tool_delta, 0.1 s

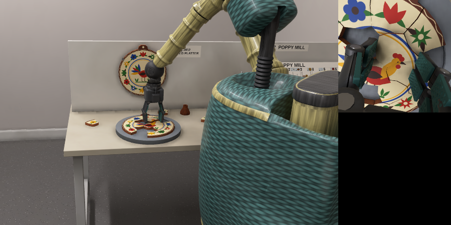R -48 665 1623, 0 100 -1, 97 0 26, 61. Base. Camera 711, 1 36 93, 100 -4 0

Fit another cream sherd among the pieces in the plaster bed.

R500500503500500500492
